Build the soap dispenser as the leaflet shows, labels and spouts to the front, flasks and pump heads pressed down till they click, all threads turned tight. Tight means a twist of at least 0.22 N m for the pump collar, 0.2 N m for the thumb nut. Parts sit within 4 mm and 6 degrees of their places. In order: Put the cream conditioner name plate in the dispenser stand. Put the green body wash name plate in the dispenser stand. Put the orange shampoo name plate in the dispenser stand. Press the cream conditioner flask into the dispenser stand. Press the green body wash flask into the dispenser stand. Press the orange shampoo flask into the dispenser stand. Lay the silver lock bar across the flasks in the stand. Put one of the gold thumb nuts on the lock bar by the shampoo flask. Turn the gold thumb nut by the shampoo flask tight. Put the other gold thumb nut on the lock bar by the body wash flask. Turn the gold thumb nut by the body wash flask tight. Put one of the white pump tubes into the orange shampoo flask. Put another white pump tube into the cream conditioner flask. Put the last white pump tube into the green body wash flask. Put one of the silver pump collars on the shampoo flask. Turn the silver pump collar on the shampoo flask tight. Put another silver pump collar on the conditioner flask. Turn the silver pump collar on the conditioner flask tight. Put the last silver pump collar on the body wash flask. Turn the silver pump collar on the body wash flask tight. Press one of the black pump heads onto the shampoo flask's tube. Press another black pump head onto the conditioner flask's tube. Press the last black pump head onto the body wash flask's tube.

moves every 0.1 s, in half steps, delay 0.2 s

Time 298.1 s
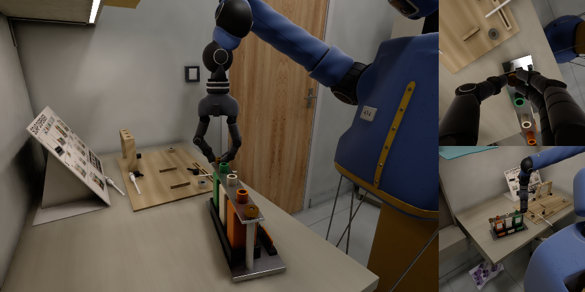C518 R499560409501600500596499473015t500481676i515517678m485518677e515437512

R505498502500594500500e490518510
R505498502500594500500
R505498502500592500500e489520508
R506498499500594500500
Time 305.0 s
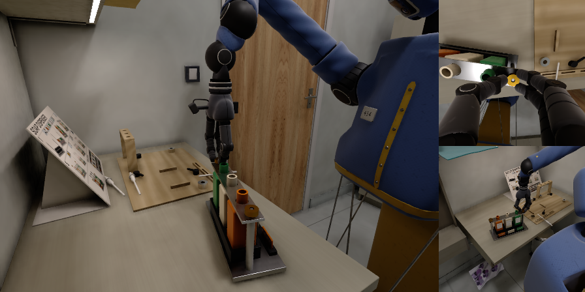C518 R500560409500600500486500599015t500481677i515518679m485517678e524423505

R500498500500596500500e482524512
R500500500500598500500
R500498500500598500500e482524512
R501498502500596500500
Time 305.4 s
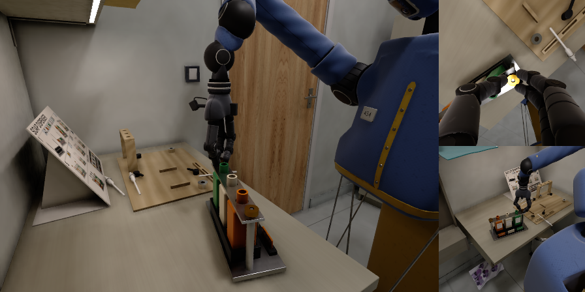C518 R499560409500600500556500583015t500481677i515518678m485517678e521428508

R501498502500598500500e484526513
R501500502500596500500
R504498503500596500500e486524512
R504498503499598498500
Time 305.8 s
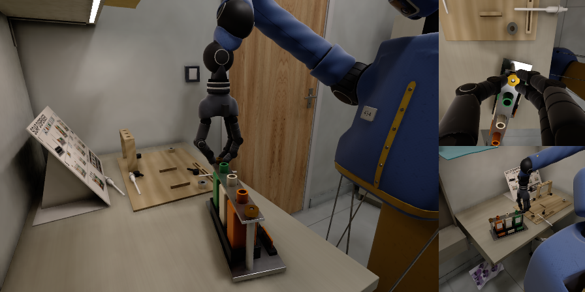C518 R499560409500600500597500523015t500481677i515518678m485517678e518434510

R504498503499598498500e486524512
R504498503500592500500e492512506
R505498502500586500500e498502501
R505498502500588500500
